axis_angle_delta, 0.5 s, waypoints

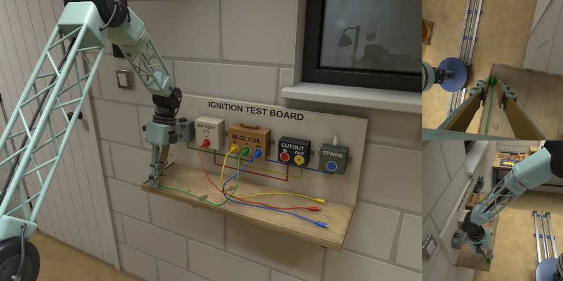R 728 162 29, -23 8 -97, 97 6 -23, 23. Camera -186 -646 706, 79 47 -39, 50 -86 -3

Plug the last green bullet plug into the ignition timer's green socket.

position: 0.0 0.0 -0.1; rotation: 0.46 -0.88 -0.10 0.1; gripper: 0.0
